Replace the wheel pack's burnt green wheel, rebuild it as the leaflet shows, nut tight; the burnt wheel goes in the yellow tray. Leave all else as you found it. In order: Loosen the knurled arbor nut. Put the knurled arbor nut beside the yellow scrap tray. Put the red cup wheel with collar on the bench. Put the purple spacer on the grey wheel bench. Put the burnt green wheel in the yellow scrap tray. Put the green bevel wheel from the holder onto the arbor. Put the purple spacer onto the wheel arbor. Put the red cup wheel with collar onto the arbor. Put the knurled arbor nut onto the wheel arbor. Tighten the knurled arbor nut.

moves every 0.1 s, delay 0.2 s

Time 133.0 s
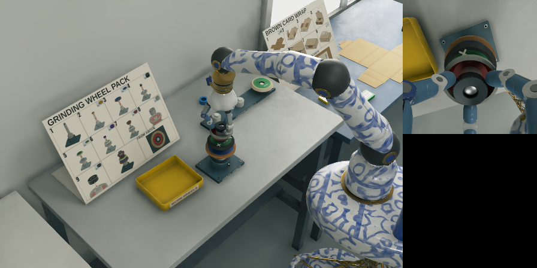C543 R517778554500600500599500486040t500473647i525515646m475515646e581696506

R500500500t500500499i496498500m500499500
Rt500503499i498498499m502498499
R500500500500491500500t500507498i494496498m506496498
R500500500500478500500t500508498i493496497m508496497
R500500500500464500500
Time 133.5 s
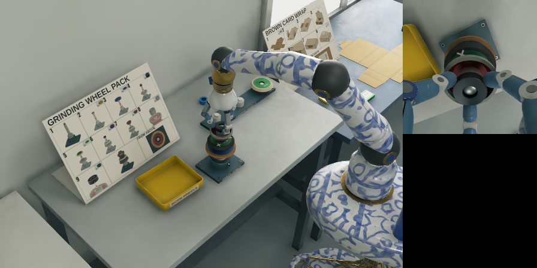C543 R517778555500600500598500481037t500474646i523513647m476514646e580696506

R500500500500452500500i494495497
R501500500500446500500t500507498i494494497m508496497
R501499500500444500500t500508497i493494496m509495496
R500499500500444500500t500509497i491493496m510495496
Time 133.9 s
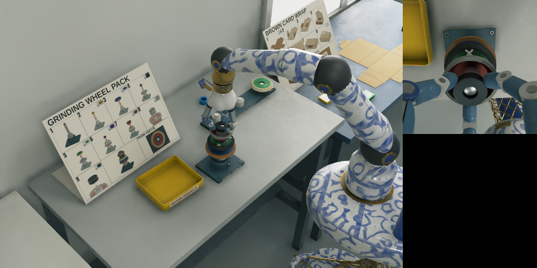C543 R517778555500600500595500531035t500475646i522514646m477513646e582695509

R500499500500444500500m510495496
R500499500500444500500e504497507
R500499500500444500500
R500499500500444500500
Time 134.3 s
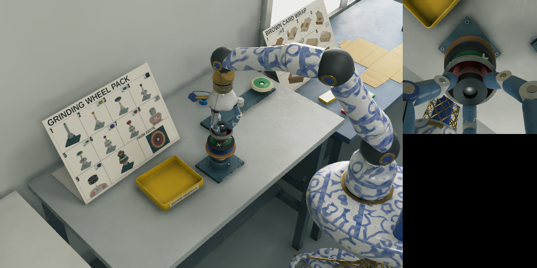C543 R517778554500600500541500591035t500475647i522513646m477513646e585693514

R500499501500444500500
R500499501500444500500
R500499501500444500500
R500499501500444500500
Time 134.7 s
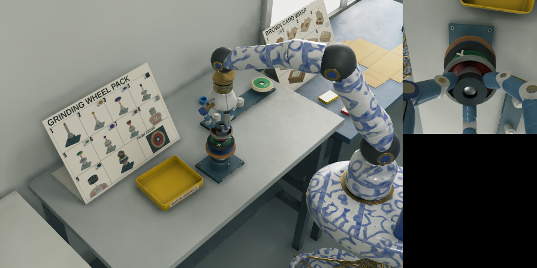C543 R518778554500600500460500591035t500475647i522513646m477513646e586692518

R499499500500444500500
R499499500500444500500
R499499500500444500500
R499499500500444500500
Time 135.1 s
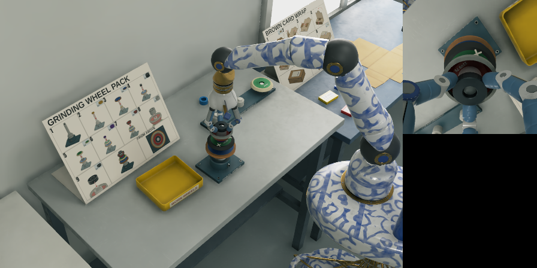C543 R518778554500600500405500531035t500475647i522513646m477513646e588691522

R499499500500444500500
R499499500500444500500i492493496m511497496
R499499500499444500500e502500505
R499499500499444500500
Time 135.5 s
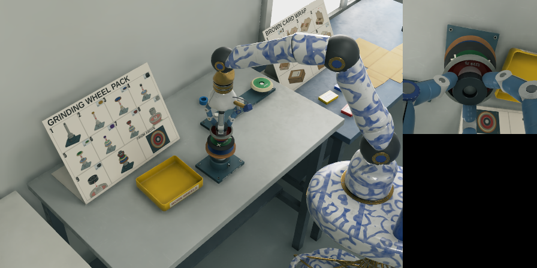C543 R518778555500600500413501450035t500475647i522513646m477513646e590690526

R499499499500444500500t500510496i490493496m509495497
R500499499500444501500
R500499499500444501500
R500499499500444500500
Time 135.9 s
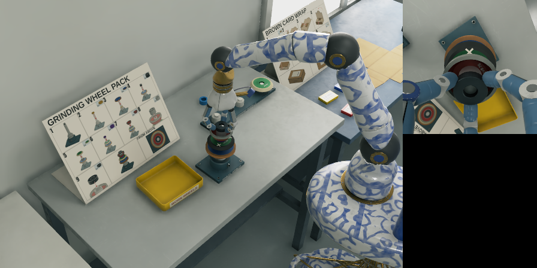C543 R518778555501600500480500402035t500475647i523512646m479514646e590690528

R500499499500444500500t500509497i490494496
R500499500500455500500t500504498i495497498m504498498
R500499500500472500500t500499500i500499500m499500500
R500499499500491500500i501500500
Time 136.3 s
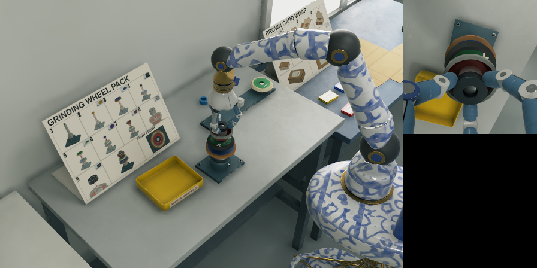C543 R518778555500600500559500420035t500475647i523512646m478513646e592690532

R500500500500506500500t500498500i501500500m499501500
R500500500500524500500t500498500i502501500m498501500
R500500500500543500500t500497500i502502500m497502500
R500500500500553500500i503502500
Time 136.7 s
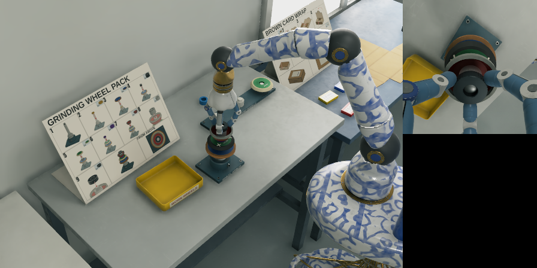C543 R517777555500600500574500433039t500473647i525513647m477514646e592690533

R500500500500555500500t500497500i501501500
R500500500500556500500m499500500
R500500499500556500500
R500500500500556500500e496500490
